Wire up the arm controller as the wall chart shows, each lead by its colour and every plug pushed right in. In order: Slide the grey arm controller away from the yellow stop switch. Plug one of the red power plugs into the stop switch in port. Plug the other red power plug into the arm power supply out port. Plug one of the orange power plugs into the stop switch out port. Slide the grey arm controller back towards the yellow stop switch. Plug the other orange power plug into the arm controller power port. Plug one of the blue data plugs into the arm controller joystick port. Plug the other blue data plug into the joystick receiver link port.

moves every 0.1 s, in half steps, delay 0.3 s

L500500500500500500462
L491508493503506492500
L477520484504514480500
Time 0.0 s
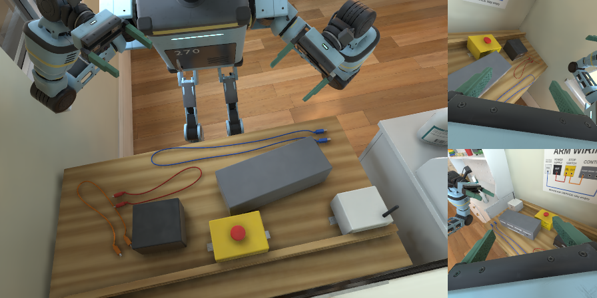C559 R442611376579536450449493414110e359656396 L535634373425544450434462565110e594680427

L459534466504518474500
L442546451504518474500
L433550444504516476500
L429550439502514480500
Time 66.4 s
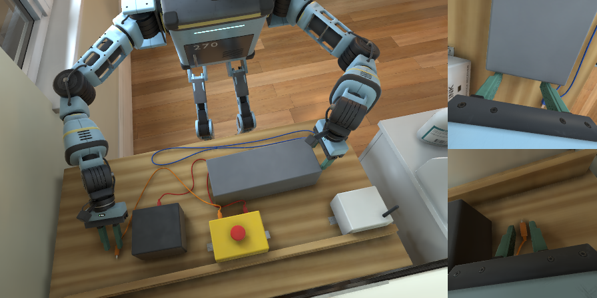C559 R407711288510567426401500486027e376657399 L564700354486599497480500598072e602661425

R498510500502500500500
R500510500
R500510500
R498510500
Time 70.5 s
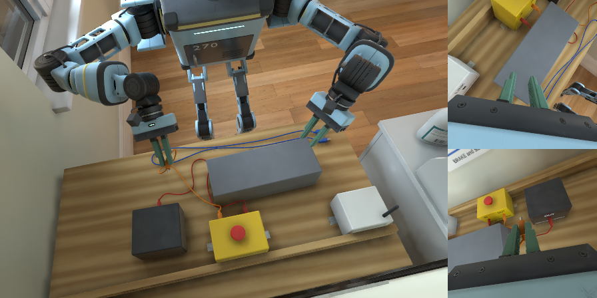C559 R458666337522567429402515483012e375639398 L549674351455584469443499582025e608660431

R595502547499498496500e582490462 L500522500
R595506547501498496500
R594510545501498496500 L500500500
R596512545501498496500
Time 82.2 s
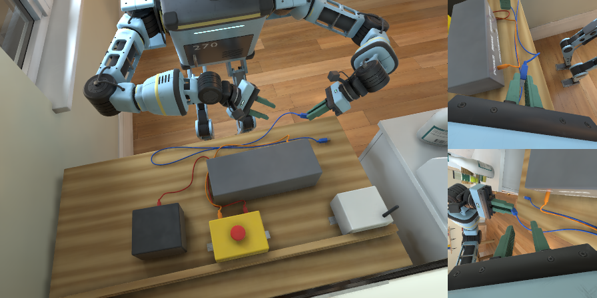C559 R529675384583555506455574451032e407649384 L557688388425566490520536591011e624671464

R533514520513484496500 L475486504479520517500
R522510512507490497500 L489492502488512510500
hold
R500500500500500500500 L498500500
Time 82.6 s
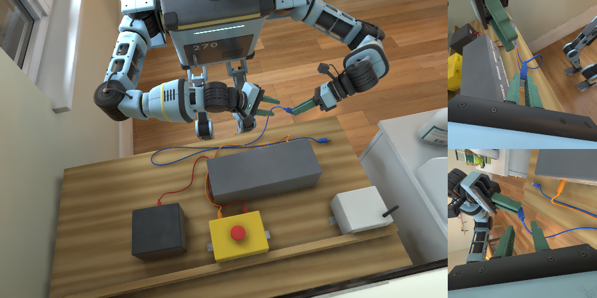C559 R535676388583551524464581454032e414657384 L547683389417555493530554578011e621675461

L498502500500500500500e502494500
hold
R500500500 L502500500
hold
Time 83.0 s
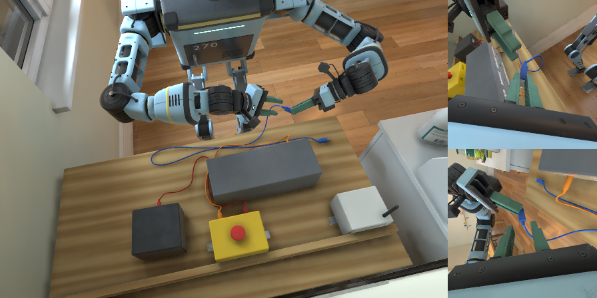C559 R536677389582550526465581454032e415658384 L546683389416554493530556577011e621675460

R504502501
R516510501502498502500
R528516501
R528516503
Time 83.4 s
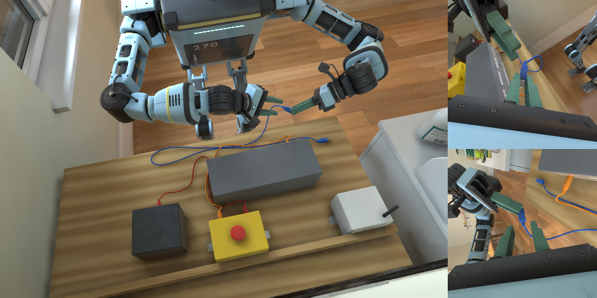C559 R536677389582550526465581454032e415658384 L547683389416554493530556577011e622675461

R521512506
R517512507
R515510505
R510504502
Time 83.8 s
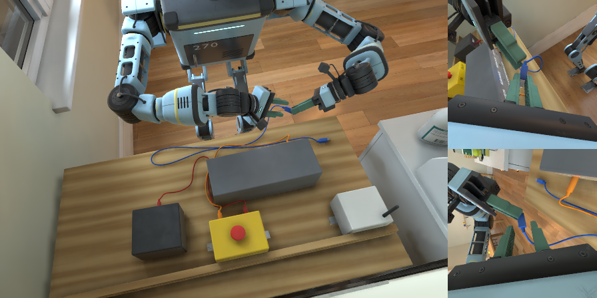C559 R541680389581551527464581454032e420660384 L547683389416554493530556577011e622675461

hold
hold
R498500500502500500468
R500500500
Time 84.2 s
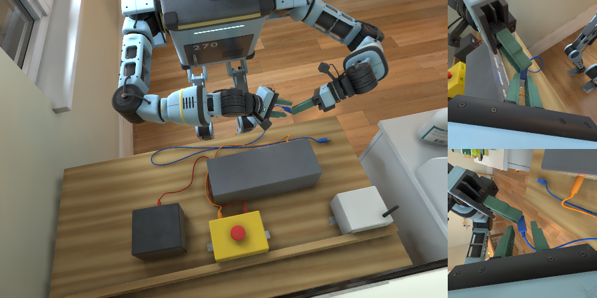C559 R544682390582551527464581454032e423660384 L547683389416554493530556577011e622675461

R500500500500500500500
hold
hold
hold
L500500500500500500514
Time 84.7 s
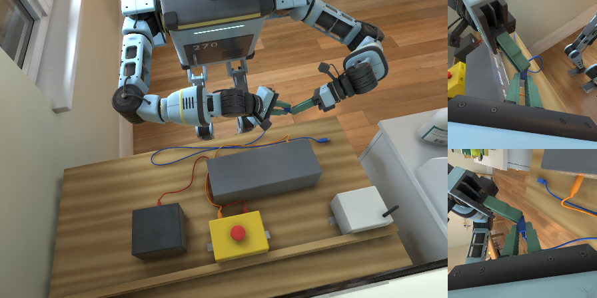C559 R544682390581551528464582455014e423660384 L547683389416554493530556577011e622675461

hold
hold
hold
L502498500
L504496501
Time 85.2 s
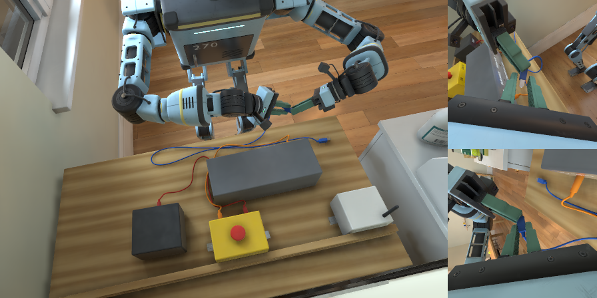C559 R544681390581551528464582454014e423660384 L547683389416554493530556577025e622675461

L512492500
L524486500
R496500497496502501500 L533478500502498498500
R485500491487512506500 L532470493510488492500
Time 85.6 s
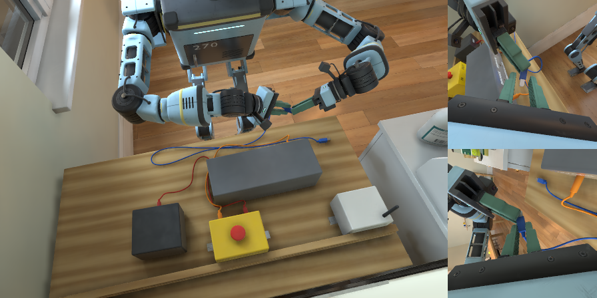C559 R544681390581551528464582454014e423660384 L548682389416554493530556577025e622674461

R470500487478520510500 L518468481517478487500
R456506486473524514500 L482474462521476485500
R446514484475524516500 L448482448521476487500
R436520483477524516500 L427490442516480491500
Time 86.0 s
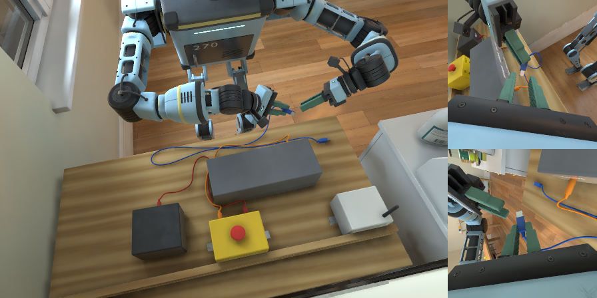C559 R540681388581556516457576450014e419653383 L554676387420559490526549583025e623669460

R427526485477524516500e456476506 L417494443514482492500
R419532486477524516500e452488510 L412498446511484494500
R411536486478524519500e451500512 L412500448511486494500
R405542485480522521500e451504514 L412502446509488495500
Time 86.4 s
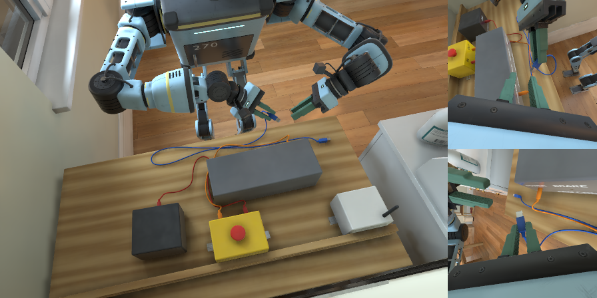C559 R529685385576565493442562447014e412645383 L542673376426566487517536592025e618669447

R403546485480522521500e451512516 L412506448509488495500
R410544482482524521500e461512513 L412506448511486496500
R420542482482526523500e479510506 L410508447511486498500
R431538478481524525500e496506501 L412514448511484496500
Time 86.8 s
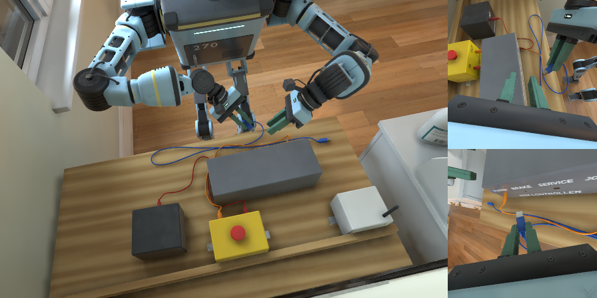C559 R506695382561572466424542451014e398645386 L520674363431571486508527596025e601666426

R442532473483524525500e509502495 L414516448513482496500
R454528472486524524500 L417524451517478497500
R467522468488524524500 L426534456521474496500
R478518466487524526500 L449538469521474498500
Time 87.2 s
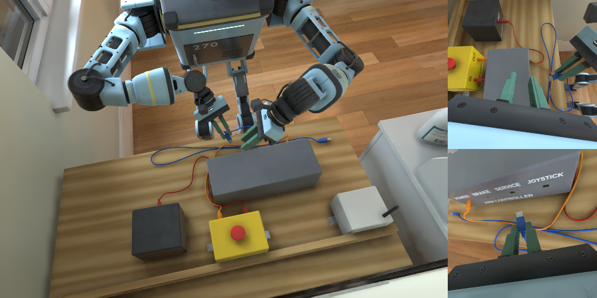C559 R490703376540575447410521462014e395647387 L501676351435575485497517599025e584663413

R487514469488522522500 L471540481518476499500
R495508483494514513500 L489526492510486500500
hold
L498500500500500500500
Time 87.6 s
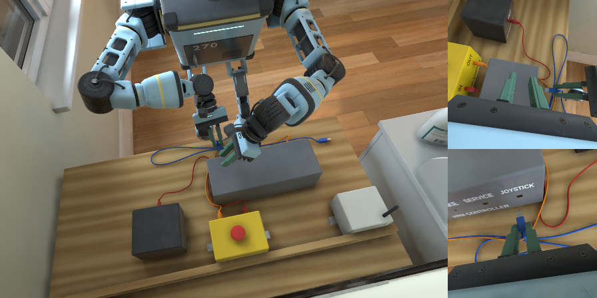C559 R485707369516574434403502478014e404648384 L489684344440579486479501598025e570663408

L500500500
hold
hold
hold
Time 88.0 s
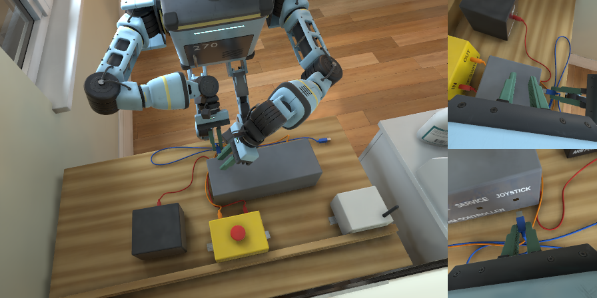C559 R485707369513574434402500480014e406648384 L488685344440579486477500597025e570663408

hold
hold
hold
hold
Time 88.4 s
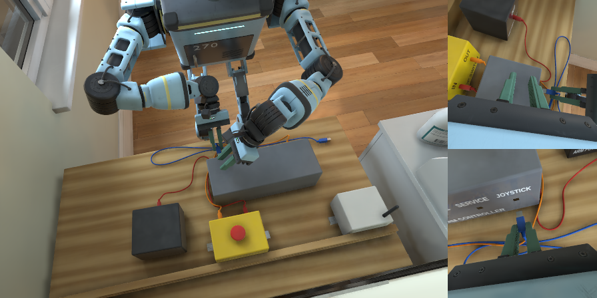C559 R485707369513574434402500480014e406648384 L488685344440579486477500597025e570663408

hold
hold
hold
hold
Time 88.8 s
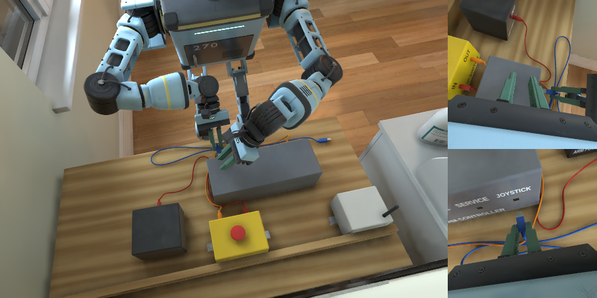C559 R485707369513574434402500480014e406648384 L488685344440579486477500597025e570663408

hold
hold
hold
hold
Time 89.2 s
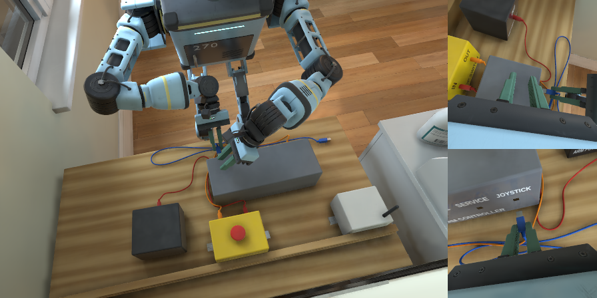C559 R485707369513574434402500480014e406648384 L488685344440579486477500597025e570663408

hold
hold
hold
hold
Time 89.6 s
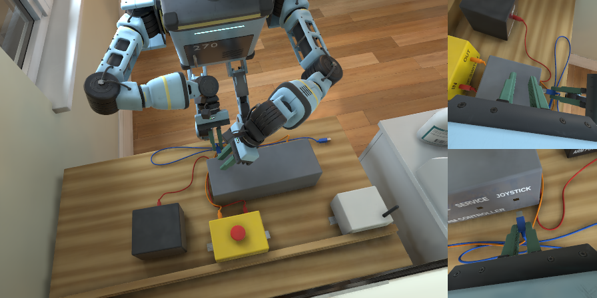C559 R485707369513574434402500480014e406648384 L488685344440579486477500597025e570663408

hold
R505498485 L500518500
R509498473e506490499 L500536500
R506498479e502494500 L500538500
Re502496500 L500528500
R500500500 L500522500
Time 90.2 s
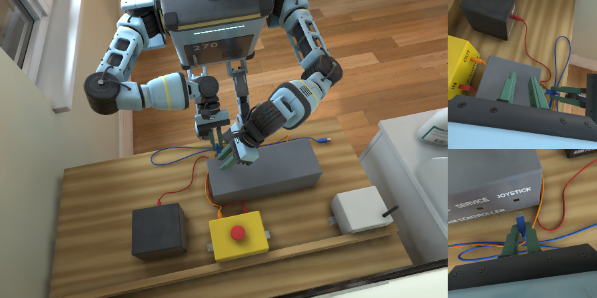C559 R485707367513574434402500480014e406647384 L488688344440579486477500597025e570665408

L500522500
hold
L500524500
hold
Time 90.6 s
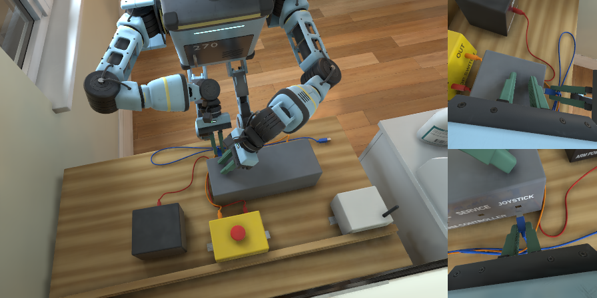C559 R486707365513574434402500480014e406646384 L488692344439578485477501597025e570667409

hold
hold
hold
R499502496
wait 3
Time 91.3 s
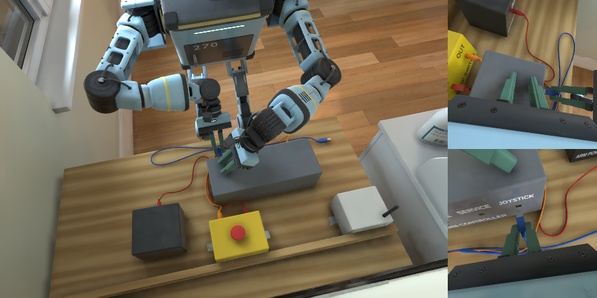C559 R486707365513574434402500480014e406646384 L488692344439578485477500597025e570667409

R501502496 L500526500
R501502492 L500530500
R502502488 L500536500
R502502488 L500540500
R500502486 L500542500
R500502486
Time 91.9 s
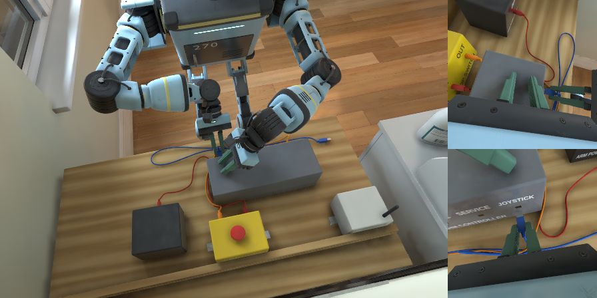C559 R486707364513574434402500480014e406647384 L488692344439578485477500597025e570667409

R502502486
R502502486
R502502486
R501502484
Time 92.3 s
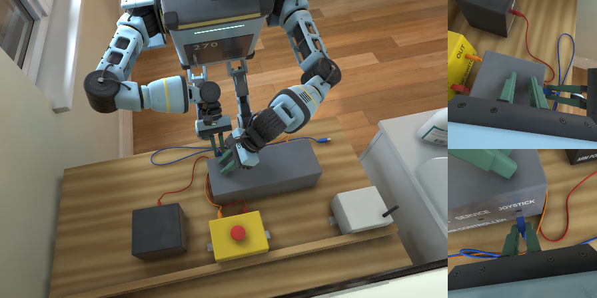C559 R486707362513574434402500480014e406647384 L488692344438577485477500597025e571668409

R503502482
R503502482
R504502480
R504502476
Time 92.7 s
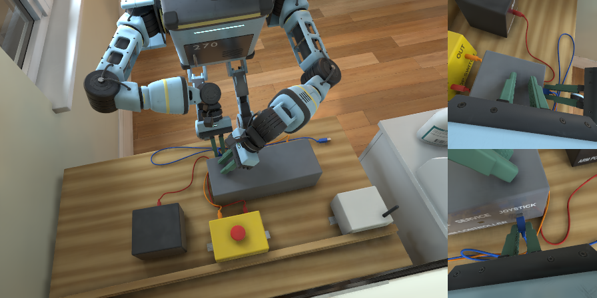C559 R487707360513574434402500480014e406647384 L488692344438577485477501597024e571668409

R505502474
R505504474
R503502472
R504502468
